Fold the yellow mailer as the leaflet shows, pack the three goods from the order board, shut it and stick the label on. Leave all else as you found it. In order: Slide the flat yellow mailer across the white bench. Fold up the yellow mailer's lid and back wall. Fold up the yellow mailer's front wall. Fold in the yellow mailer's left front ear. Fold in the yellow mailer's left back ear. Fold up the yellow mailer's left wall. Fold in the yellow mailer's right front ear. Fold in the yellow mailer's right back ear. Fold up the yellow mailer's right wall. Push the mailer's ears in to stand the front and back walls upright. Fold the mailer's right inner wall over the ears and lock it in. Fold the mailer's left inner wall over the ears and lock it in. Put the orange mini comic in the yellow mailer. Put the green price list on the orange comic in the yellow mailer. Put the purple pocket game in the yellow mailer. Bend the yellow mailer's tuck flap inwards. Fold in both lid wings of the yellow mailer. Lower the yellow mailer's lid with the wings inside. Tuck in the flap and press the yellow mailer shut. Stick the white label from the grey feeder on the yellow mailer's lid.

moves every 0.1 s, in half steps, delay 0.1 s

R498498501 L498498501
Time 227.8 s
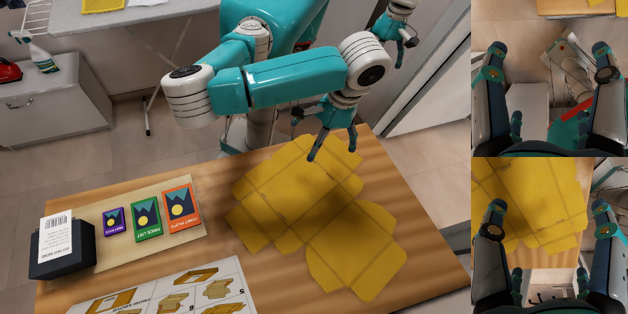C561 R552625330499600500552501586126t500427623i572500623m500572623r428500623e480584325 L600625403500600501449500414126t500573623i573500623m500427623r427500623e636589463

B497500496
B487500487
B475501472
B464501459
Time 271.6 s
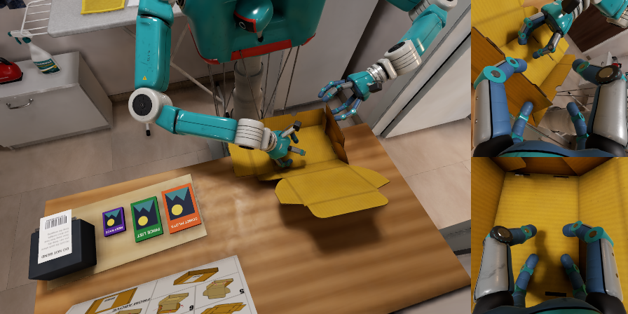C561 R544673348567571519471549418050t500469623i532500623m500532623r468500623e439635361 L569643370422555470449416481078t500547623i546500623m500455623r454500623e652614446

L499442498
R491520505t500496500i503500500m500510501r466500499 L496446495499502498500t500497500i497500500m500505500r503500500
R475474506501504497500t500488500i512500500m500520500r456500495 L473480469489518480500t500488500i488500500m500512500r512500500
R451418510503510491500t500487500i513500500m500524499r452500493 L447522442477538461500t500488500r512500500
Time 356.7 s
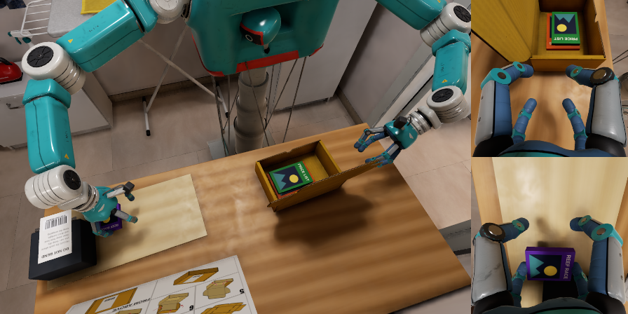C561 R421666294517598506458513410084t500457623i543500623m500554623r446500623e393602360 L591652334429564472431446549059t500536623i536500623m500464623r464500623e651612418

R527460510
R551434519498498501500
R574434526
R588450530500498500500
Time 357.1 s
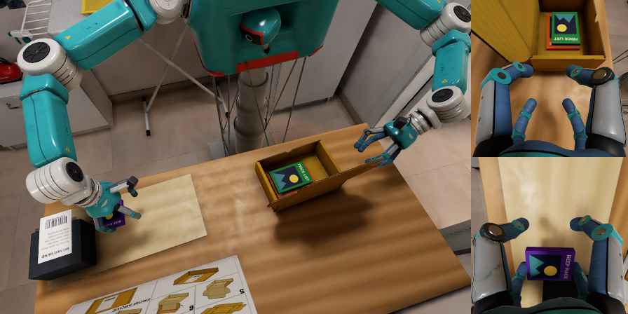C561 R427658296516598505458512410084t500457623i543500623m500554623r447500623e393598361 L591652334429565472431446549059t500536623i536500623m500464623r464500623e651612418

R596462529502498499500
R601470531
R603476531
R606478532500498500500
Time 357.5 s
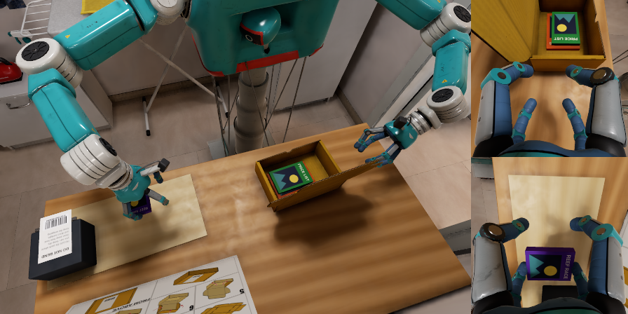C561 R447650301516599506459512409084t500457623i543500623m500554623r447500623e396597357 L591652334429564472431446549059t500536623i536500623m500464623r464500623e651612418

R606480532
R606484532
R606486532
R605488530500498500500
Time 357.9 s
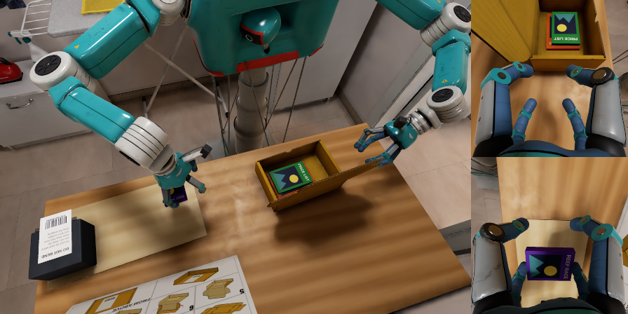C561 R470646308516599506460512409084t500457623i543500623m500554623r447500623e405600349 L591652334429564472431446549059t500536623i536500623m500464623r464500623e651612418

R603490531
R605492530
R603494531501498497500
R601496529
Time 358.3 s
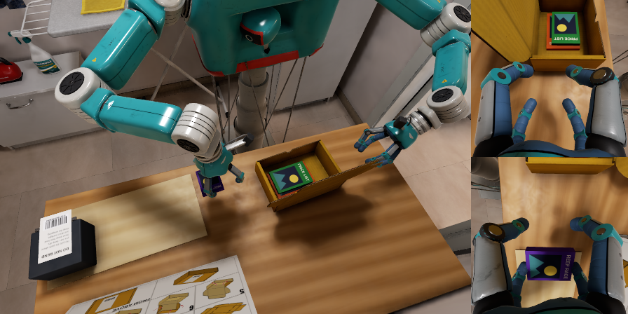C561 R493645314516599506461512409084t500457623i543500623m500554623r447500623e420603341 L591652334429565472431446549059t500536623i536500623m500464623r464500623e651612418

R598496528500498500500e583514476
R598496528e587514481
R596498529
R594500528
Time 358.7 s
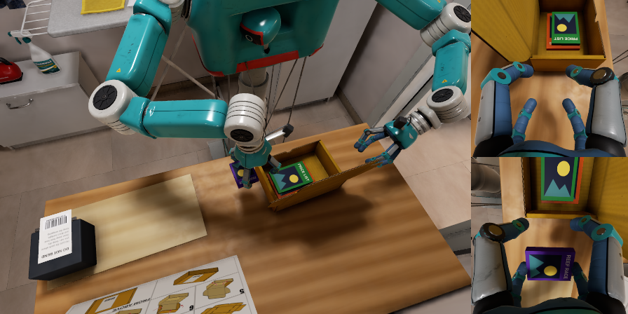C561 R515644320516599507462512408084t500457623i543500623m500554623r447500623e438606335 L591652334429565472431446549059t500536623i536500623m500464623r464500623e651612418

R589502527499498498500
R587504526
R582508525
R577510523
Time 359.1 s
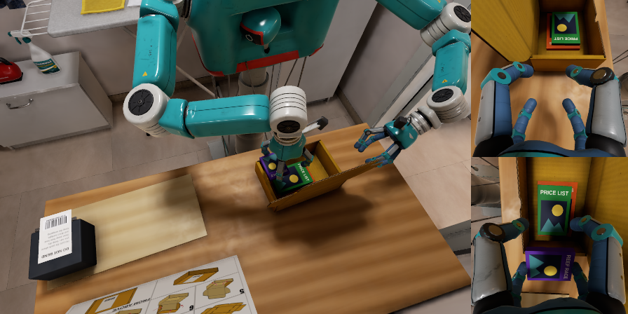C561 R535645325516598507463512408084t500457623i543500623m500554623r447500623e456606334 L591652334429565472431446549059t500536623i536500623m500464623r464500623e651612418

R573518522
R561522518500498500500
R534516512
R510502505
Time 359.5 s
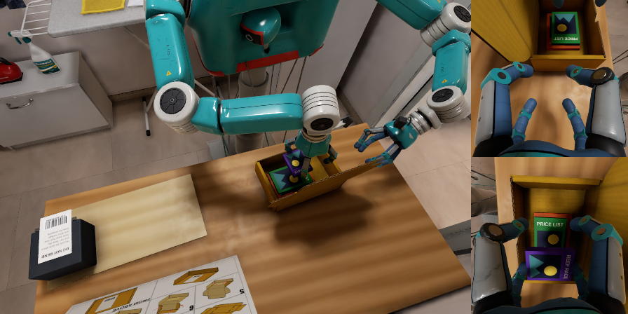C561 R551650330516599507464512408084t500457623i543500623m500554623r447500623e471607336 L591652334429564472431446549059t500536623i536500623m500464623r464500623e651612418

hold
hold
hold
hold
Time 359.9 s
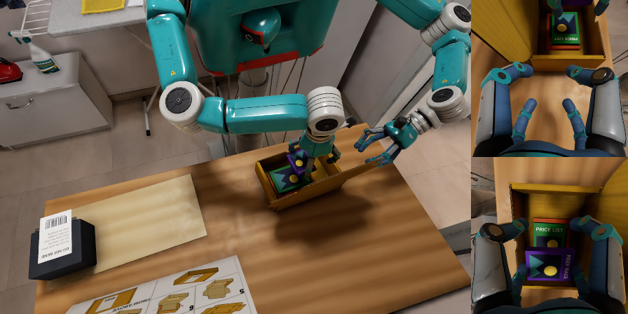C561 R552650330516599507464512407084t500457623i543500623m500554623r447500623e472607336 L591652334429564472431446549059t500536623i536500623m500464623r464500623e651612418

hold
hold
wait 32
R497518503
R496540506
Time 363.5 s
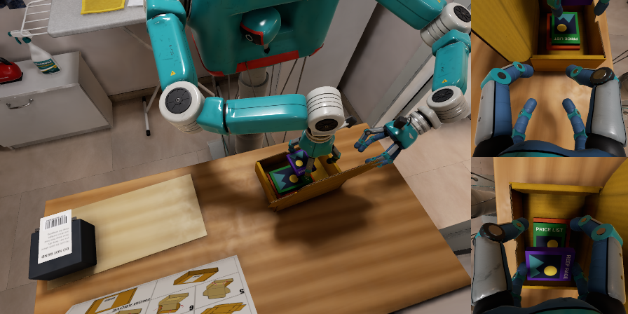C561 R552650330516599507464512407084t500457623i543500623m500554623r447500623e472607336 L591652334429564472431446549059t500536623i536500623m500464623r464500623e651612418

R497550505
R499548503
R500548500
R498546501e499532511
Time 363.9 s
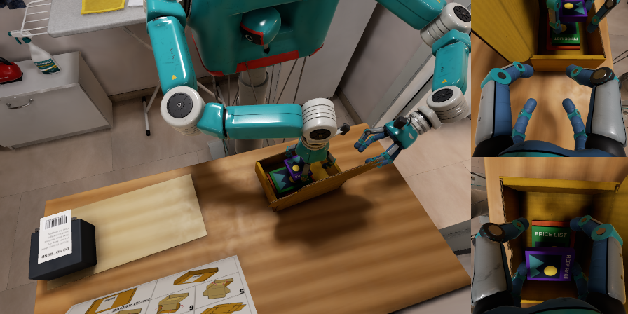C561 R551660331516599507464512407084t500457623i543500623m500554623r447500623e471612338 L591652334429564472431446549059t500536623i536500623m500464623r464500623e651612418

R499534503
R499522503
R501508502
R501504502t500492500i508500500m500458492r541500492
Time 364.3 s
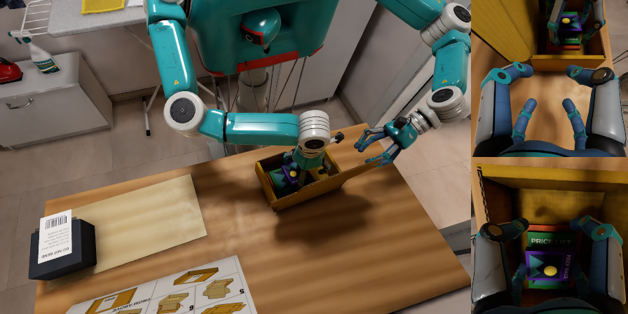C561 R551668331516599507464512407084t500457623i543500623m500554623r447500623e471617339 L591652334429564472431446549059t500536623i536500623m500464623r464500623e651613418

Rt500484500i516500500m500465497r534500497
Rt500480500i522500500m500473502r526500502
Rt500484499m500475503r524500503
Rt500491500m500477503r523500503
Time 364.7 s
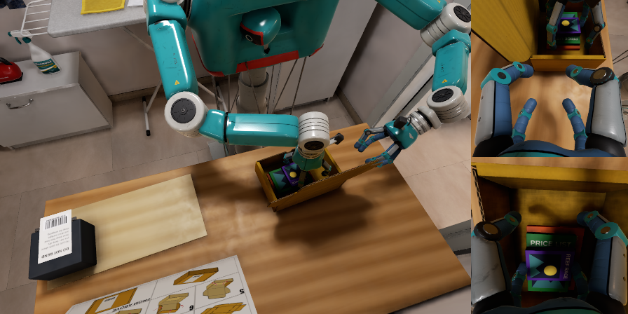C561 R551669331516599507464512407099t500442624i557500624m500554624r446500624e471617340 L591652334429564472431446549059t500536623i536500623m500464623r464500623e651613418

Rt500496500m500480502r521500502
Rm500482501r518500501
Rm500484501r516500501
Rm500487501r514500501
Rm500489501r511500501
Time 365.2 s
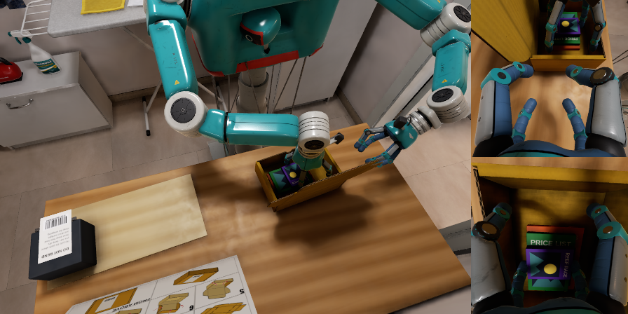C561 R551669331516599506464512407109t500433623i566500624m500555627r444500627e471617340 L591652334429564472431446549059t500536623i536500623m500464623r464500623e651613418

R498498501m500491501r509500501
R498486501m500494500r507500500
R499468503m500496500r505500500
R501442502m500498500r503500500
R499426504m500499499r501500499
R497424509m500501499r499500499
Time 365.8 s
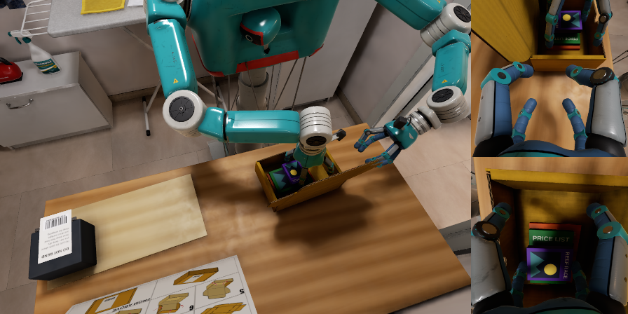C561 R551663330516599507464512407110t500433623i566500624m500557626r444500626e471614338 L591652334429564472431446549059t500536623i536500623m500464623r464500623e651613418

R489428512t500507500i497500500m500505498r495500498
R475424487504500494500t500516500i489500500m500508498r492500498
R459422459510502486500m500507498 L493494504497502499500t500504500i504500500m500496500r496500500
R445422443518504477500t500510500i490500500m500505499r495500499 L456482515490516489500
